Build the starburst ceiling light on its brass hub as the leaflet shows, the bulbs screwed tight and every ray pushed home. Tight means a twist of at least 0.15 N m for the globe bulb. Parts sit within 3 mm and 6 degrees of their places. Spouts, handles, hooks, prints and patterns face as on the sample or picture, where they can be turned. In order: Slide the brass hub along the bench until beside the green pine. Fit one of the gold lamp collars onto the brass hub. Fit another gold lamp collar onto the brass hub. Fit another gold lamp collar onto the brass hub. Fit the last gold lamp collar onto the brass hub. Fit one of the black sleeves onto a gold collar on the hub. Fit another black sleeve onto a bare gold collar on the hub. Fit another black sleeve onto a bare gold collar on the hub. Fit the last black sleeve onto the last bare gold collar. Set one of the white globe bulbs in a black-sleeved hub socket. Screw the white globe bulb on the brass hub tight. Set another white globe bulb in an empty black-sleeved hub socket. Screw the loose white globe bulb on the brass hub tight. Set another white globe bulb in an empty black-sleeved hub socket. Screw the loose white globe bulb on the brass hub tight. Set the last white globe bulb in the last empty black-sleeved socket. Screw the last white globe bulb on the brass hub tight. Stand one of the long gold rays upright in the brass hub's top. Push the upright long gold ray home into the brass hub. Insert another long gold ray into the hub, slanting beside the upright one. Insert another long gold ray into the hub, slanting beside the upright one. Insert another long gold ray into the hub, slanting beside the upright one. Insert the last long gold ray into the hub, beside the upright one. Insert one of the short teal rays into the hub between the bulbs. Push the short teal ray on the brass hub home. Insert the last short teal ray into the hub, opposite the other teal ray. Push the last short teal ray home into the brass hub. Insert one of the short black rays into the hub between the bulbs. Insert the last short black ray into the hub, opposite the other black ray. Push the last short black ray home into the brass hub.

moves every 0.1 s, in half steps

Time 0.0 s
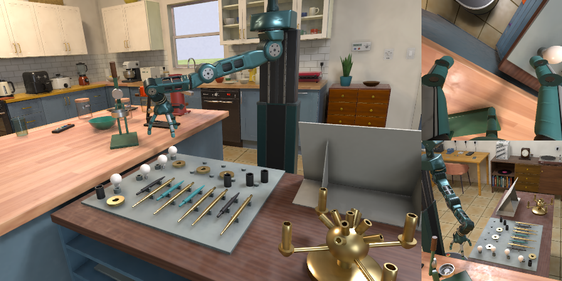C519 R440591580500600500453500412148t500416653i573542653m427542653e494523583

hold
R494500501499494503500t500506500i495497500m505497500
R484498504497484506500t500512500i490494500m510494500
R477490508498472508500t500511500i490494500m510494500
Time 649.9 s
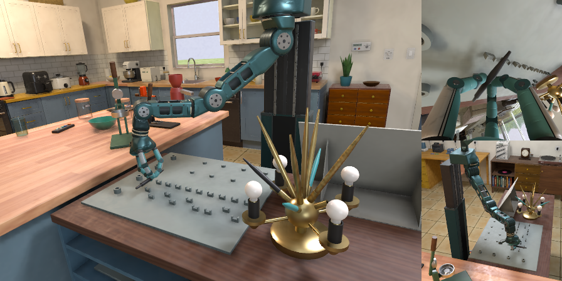C519 R444603476532586461576452457005t500481653i506504648m494503648e501542513

R500490500i481481482m521479478e503494501
R500476500i481481483m521479479e503480501
R500460500t500538472i482481483m521479479e503468501
R500452500i482481483m520479479e503464501
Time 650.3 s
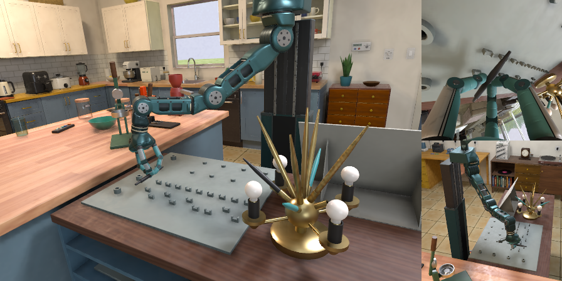C519 R443598476532586461576452457005t500481653i506504648m494503648e501539514

R500456500i483481483m520479479e503464501
R502464499i483481484m520479480e503464501
R502466499500500500500i483481484m519478480e503464501
R500462500i484481484m519478480e503462501
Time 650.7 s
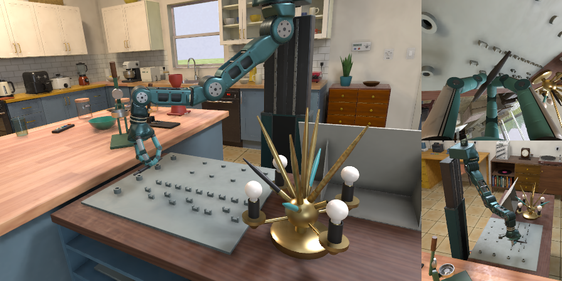C519 R444590476532586461577452457005t500481653i506504648m494503648e501531513

R500462500t500539471i484480484m518478480e501460502
R500466500i485480485m518478481e500460500
R500478500i485480486m518478481e500464500
Ri486480486m517478481e502480499
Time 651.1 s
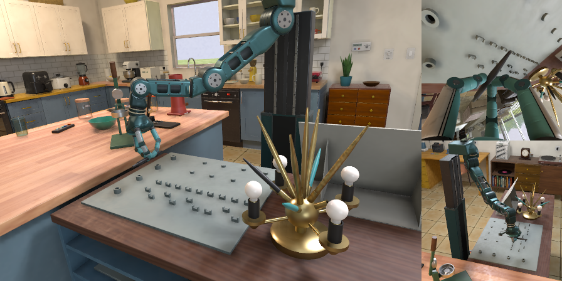C519 R444583476532586461577452457005t500481653i507504648m494503648e501523513

Ri486480486m517477482
Rt500539470i486480486m517477482
Ri487480486m516477482
Ri487480487m516477482
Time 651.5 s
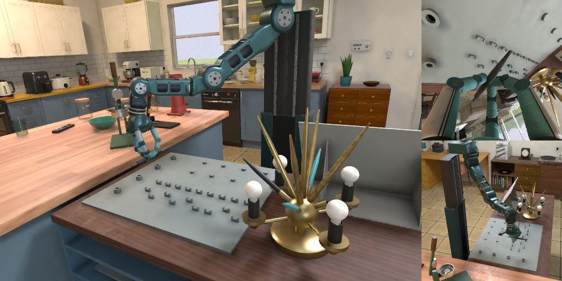C519 R443583476532586461577452457006t500482653i507504648m494503648e501522513

Ri488479487m515477482 B496500500
Ri488479487m515477483 B485500500
Rt500539470i489479488m515477483 B470500500
Ri489479487m515477483 B459500500
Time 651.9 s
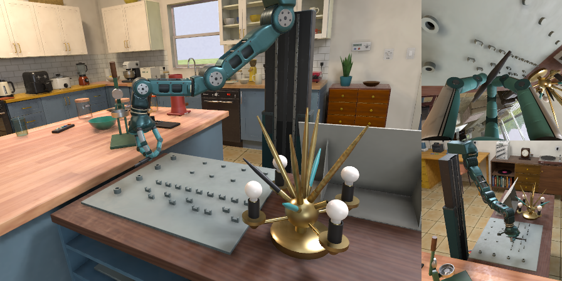C519 R446584480532586461576452457006t500482652i507504648m494503648e504522519

Ri489479487m515477483 B459500501
Ri489479487m515477483 B470500501
Ri489479487m515477483 B487500500
Ri489479487m514477483
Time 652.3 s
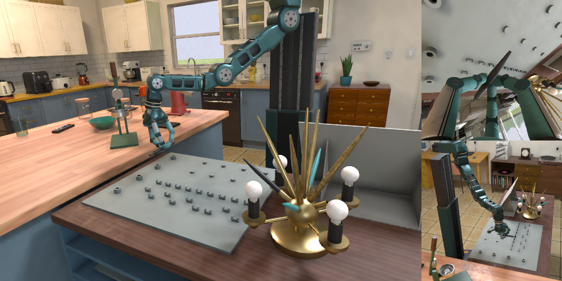C519 R454581495532586460577452458006t500482652i507504648m494503648e510522530

Ri489479488m514477484
Ri489479488m514477484
Ri489479488m514477484
Ri489479488m514477484
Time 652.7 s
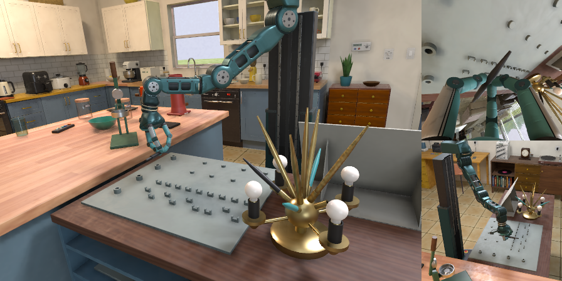C519 R452583491532586461577452457006t500482652i507504648m494503648e510522529

Ri489479488m514477484
Ri489479487m514477483
Ri489479487m514477483
Ri489479488m514477484
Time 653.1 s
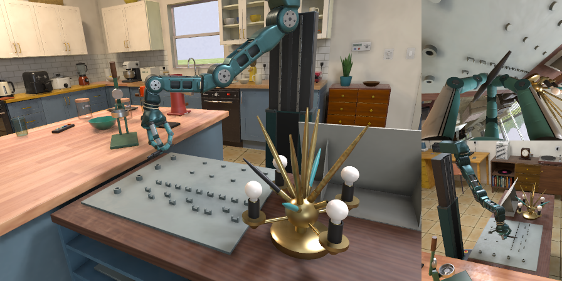C519 R453583492532586461577452457006t500482652i507504648m494503648e510522529

Ri489479488m514477484
R511494494497504499500i489479488m514477484
R525488479493508498500i489479488m514477484
R542486455486514496500i489479488m514477484
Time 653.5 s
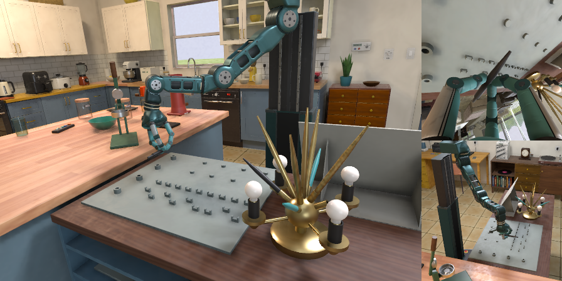C519 R455582490532585458575450456006t500482652i507504648m494503648e511524529

R557482435484518495500i489479487m514477483
R568478423481522494500i489479487m514477483
R573474421479524492500i489479488m514477484
R578472424476526491500i489479488m514477484
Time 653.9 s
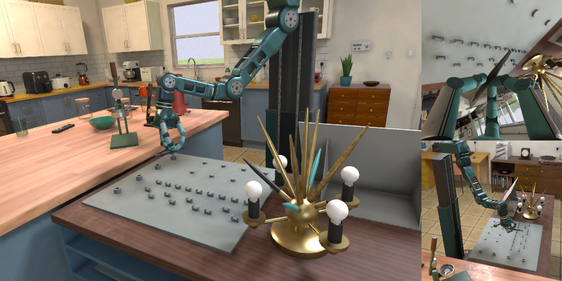C519 R468577474527577442566442452006t500482652i507504648m494503648e522535527

R579468426476524491500i489479488m514477484
R579466426476524491500i489479487m514477484
R579464426476524491500i489479487m514477484
R580464428476522491500i489479487m514477484
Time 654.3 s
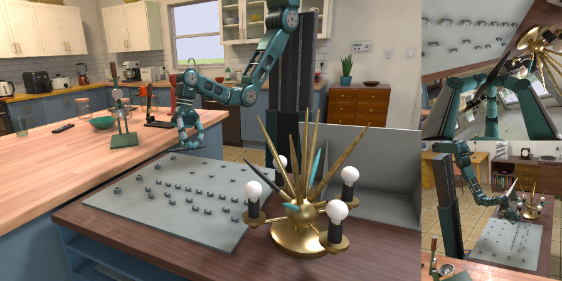C519 R484570458519565426553430452006t500482652i507504648m494503648e535543526

R581460432475522489500i489479487m514477484
R581458433473522488500i489479487m514477484
R580456436473522488500i489479487m514477484
R580452436474522485500i489479487m514477484
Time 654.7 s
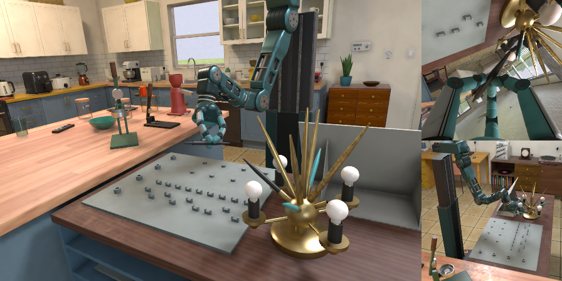C519 R501561444510549413540418459006t500482652i507504648m494503648e546549526

R580448436474520483500i489479487m514477484
R580446442473518481500i489479487m514477484
R581442452475516481500i489478487m514477484
R585438464477512480500i489478487m514477484
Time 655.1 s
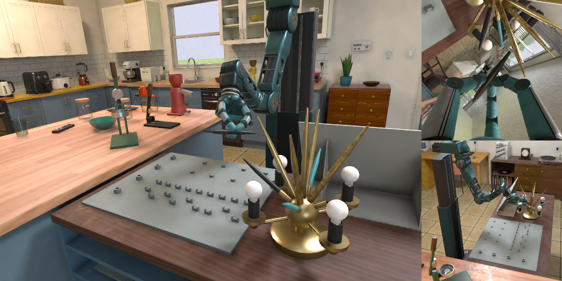C519 R518549431502531405524408470006t500482652i507504648m494503648e555551525

R587434471477510480500i489478487m514477484
R591434475479508480500i489478487m514477484
R591436475482506478500i489478487m514477484
R588440465485506480500i489478487m514477484
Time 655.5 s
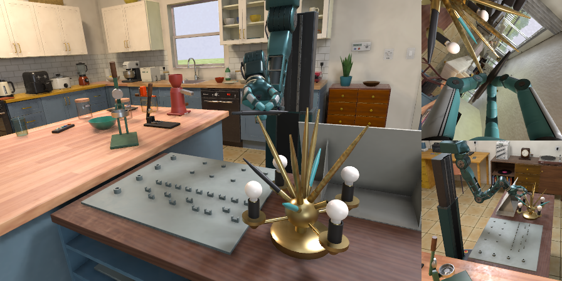C519 R537534426499517401508402483006t500482652i507504648m494503648e561552523

R586444453487508479500i489478487m514477484
R581452440491508480500i489478487m514477484
R580460428494508481500i489478487m514477484
R577468420497510484500i489478487m514477484
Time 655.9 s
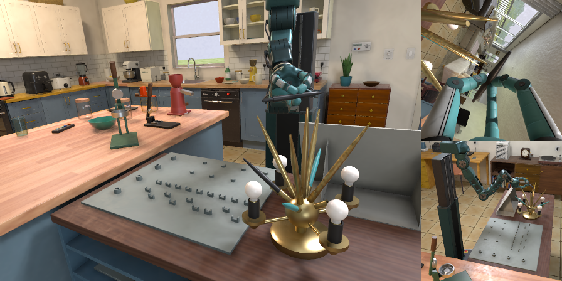C519 R555524413494510401493401490006t500482652i507504648m494503648e567549513

R576472418498510486500i489478487m514477484
R577476420498510486500i489478487m514477484
R580482423499510485500i489478487m514477484
R585488424502512487500i489478487m514477484
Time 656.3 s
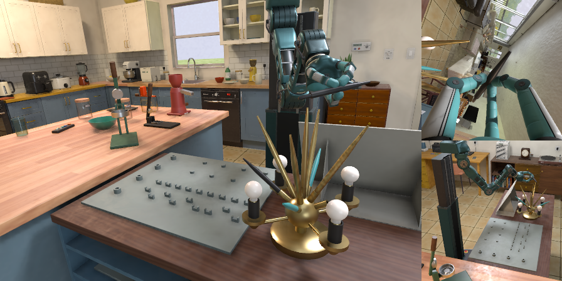C519 R569519398488509401483402493006t500482652i507504648m494503648e576541500

R587496425504512486500i489478487m514477484
R586514430506514481500i489478487m514477484
R581536433508516479500i489478487m514477484
R564560445511518475500i489478487m514477484
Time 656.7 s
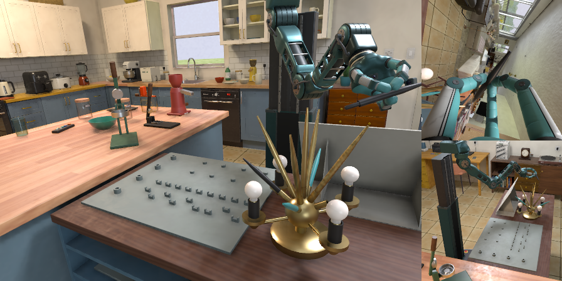C519 R589522381478516404468405492006t500482652i507504648m494503648e587531490

R541584459516520472500i489478487m514477484
R515602476518522471500i489478487m514477484
R497610490519522473500i489478487m514477484
R482614502517520474500i489478487m514477484
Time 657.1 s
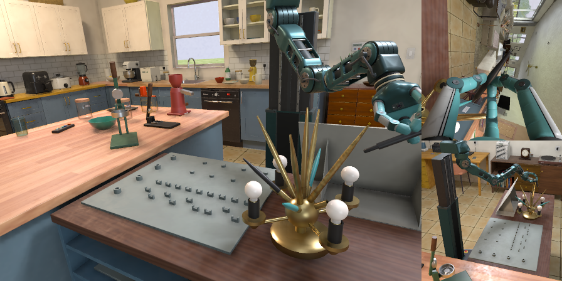C519 R594542375468532411449415488006t500482652i507504648m494503648e590526487

R472610511517520474500i489478487m514477484
R466604519516520478500i489478487m514477484
R461590523513518481500i489478487m514477484
R462572525508512487500i489478487m514477484
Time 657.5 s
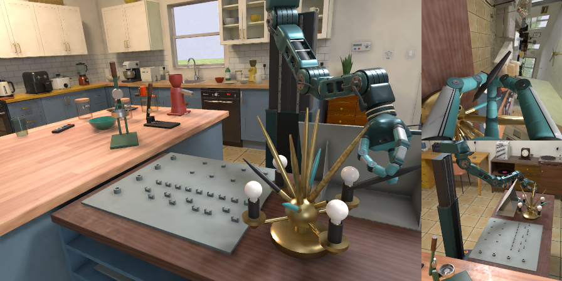C519 R588564378462547420434426488006t500482652i507504648m494503648e587528488

R466550524506506494500i489478487m514477484
R476526516503502497500i489478487m514477484
Ri489478487m514477484
Ri489478487m514477484
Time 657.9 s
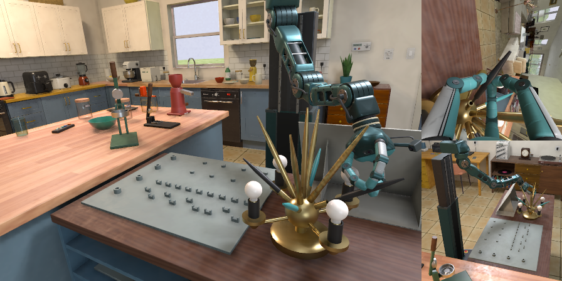C519 R582571382462550423431429488006t500482652i507504648m494503648e584531490

Ri489478487m514477484
R500500500i489478487m514477484
R499502503i489478487m514477484
R495504504498502501500i489478487m514477484
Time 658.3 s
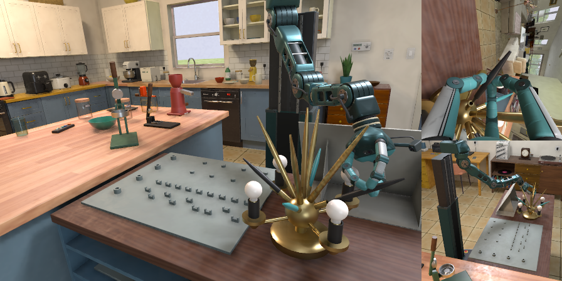C519 R583571382462550422431429488006t500482652i507504648m494503648e584531490

R494506506i489478487m514477484
R494508506496500501500i489478487m514477484
R492508507i489478487m514477484
R491506505i489478487m514477484
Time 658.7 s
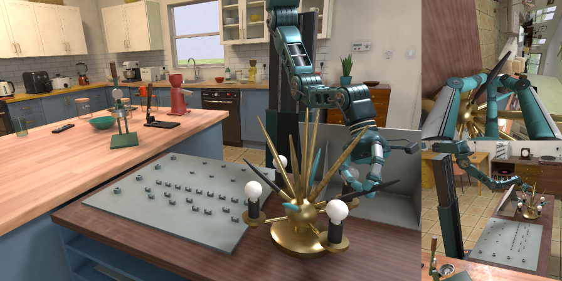C519 R581573383461548422431428490006t500482652i507504648m494503648e583533492

R493506504500502500500i489478487m514477484
R493506504i489478487m514477484
R493506504i489478487m514477484
R491506505i489478487m514477484
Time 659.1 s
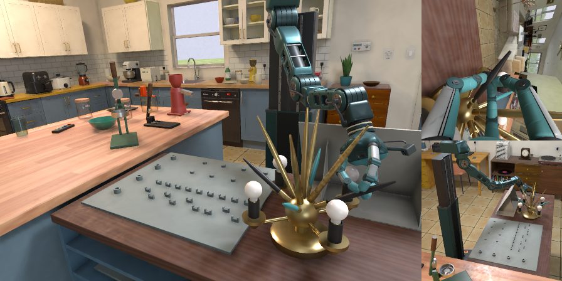C519 R580574384460548422431428490006t500482652i507504648m494503648e583534493

R493506504502500499500i489478487m514477485
Ri489478487m514477485
Ri489478487m514477485
R495504504i489478487m514477484
Ri488478487m514477484
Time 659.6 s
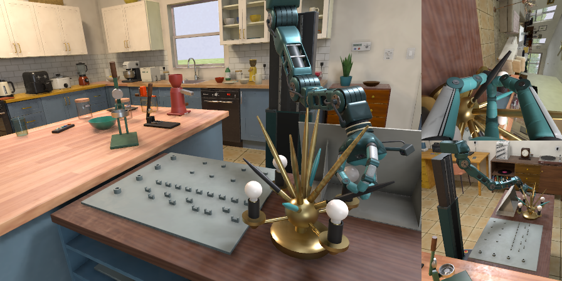C519 R579574384461548422431428490006t500482652i507504648m494503648e583535493

Ri488478487m514477484
R493506504i488478486m514477484
R489510506i488478486m514477484
R486512509i488478486m514477484
R486512509i488478486m514477484
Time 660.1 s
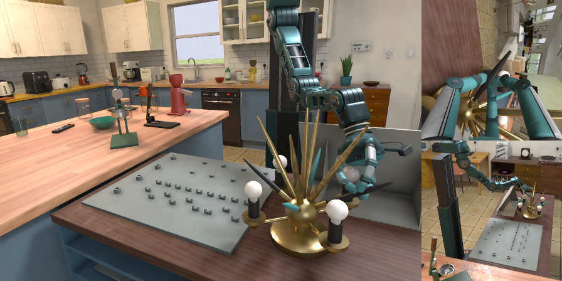C519 R579574385461548422431428490006t500482652i507504648m494503648e582535494

R488510508i488478486m514477484
Ri488478486m514477484
Ri488478486m514477484
Ri488478486m514477484
Rt500537473i487480487m515479485
R496504501t500520489i493492495m508492494
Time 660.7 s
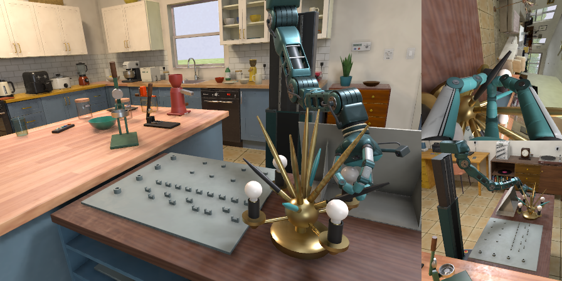C519 R578575385461548422431428490006t500481652i507504648m494503648e582536495

R498502501500500500500t500499500i499500500m501500500
R500500500i501500500m499500500
R503500501t500499500i501501500m498501500
Rt500500499i502501499m498501500
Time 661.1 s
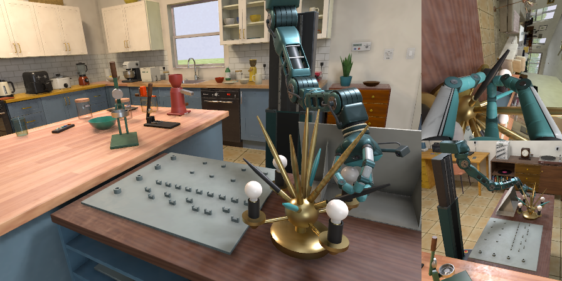C519 R578575386461549422431428490011t500478653i509505649m493504648e582536495

R503502503t500499499i502501500m497502500
Ri502501500
Rm497501500
R503496497t500501500m499501500
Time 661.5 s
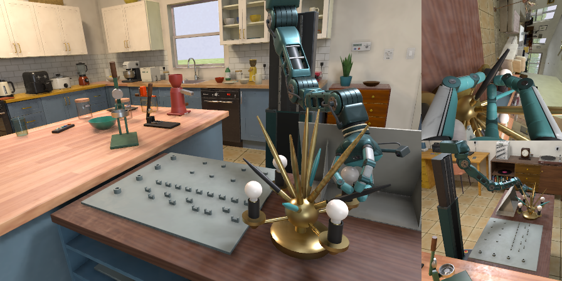C519 R578575386461549422431428490015t500477652i511506649m490506648e582536495

R508492493t500502500i504502502m495503502
R514488491t500501500i506503503m494504503
R514488491t500501500i505503502
R511490494
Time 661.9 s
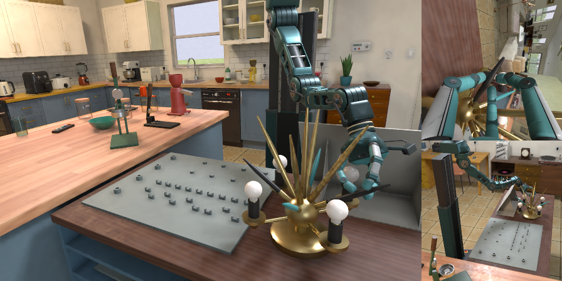C519 R581573384461548422431428490022t500478652i516509651m484509651e583535493

hold
hold
hold
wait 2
R500504500
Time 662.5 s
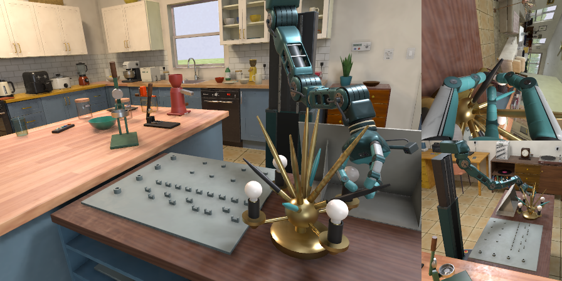C519 R581573384461548422431428490023t500478653i516509651m484509651e584534493

R502506499
hold
Ri501501501m498501501
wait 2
Rt500505500i497498501m503498501
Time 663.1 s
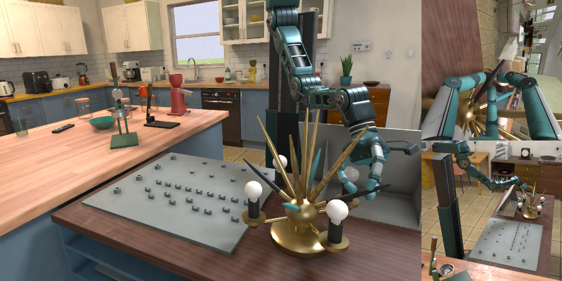C519 R582574384461548422431428490025t500478653i517510652m482510652e584534493

hold
Rt500505500i496498500m504497500
Rt500500499i495497500m506497500
R497500499t500499499m506496499
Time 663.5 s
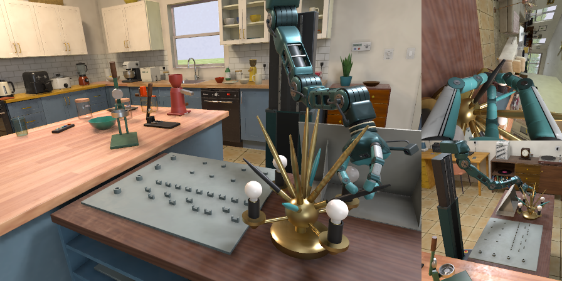C519 R582574384461548422431428490018t500481653i514508653m485509654e584534493

Ri500500499m507496499
R497498497m507496499
Rt500501500m507496499
Rm507496499
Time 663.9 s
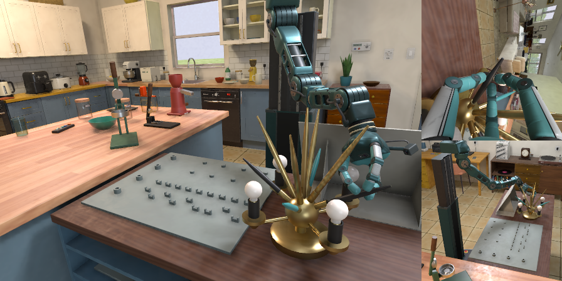C519 R581573384461548422431428490016t500479653i513508652m490506654e583534493

R500498500t500508497i492495496m511494493
Rt500521489i476486484m525485479
R499500498t500532480i466480471m536479464
Rt500534478i470483472m536479462
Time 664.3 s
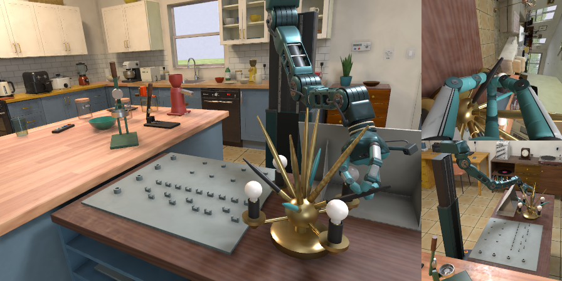C519 R581573384461549422431428490005t500480652i505503648m495503651e583534492

Ri471483472
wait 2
R500498500497500499500
R499496503497500497500
R493500504
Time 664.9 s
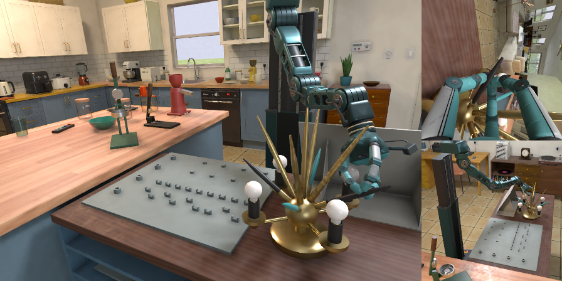C519 R581573384461548421430429491004t500481652i505503648m495503651e583534493

R489504506
R486510509
R482516510502502499500
R480516511
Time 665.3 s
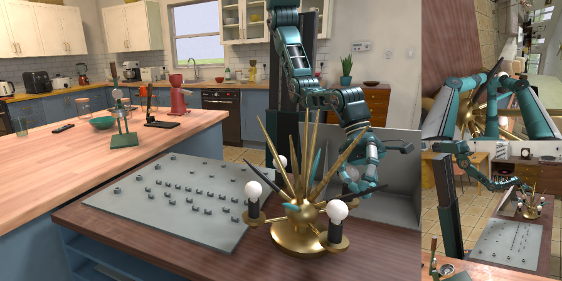C519 R580574384462548421430429491004t500481652i505503648m495503651e582536494

R480516511
R483512507503502501500
hold
hold
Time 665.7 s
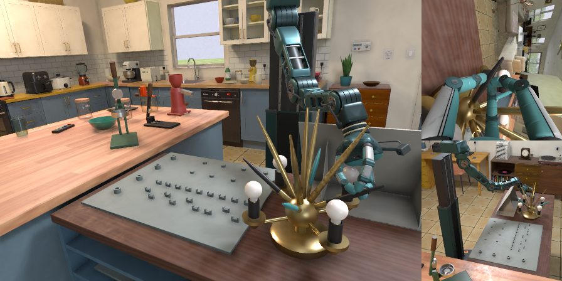C519 R578574385461548421430429492004t500481652i505503648m495503651e582536495

R485512507
R482514508504502501500
hold
R484514507
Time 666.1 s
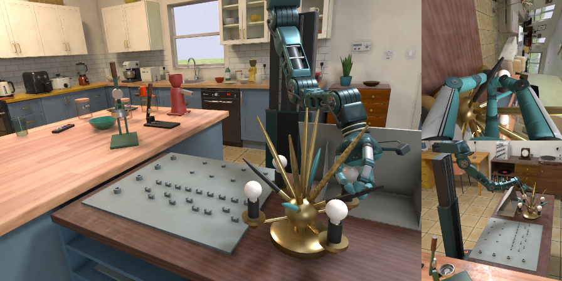C519 R578574385461548421430429492004t500481652i505503648m495503651e581536495

hold
hold
hold
hold
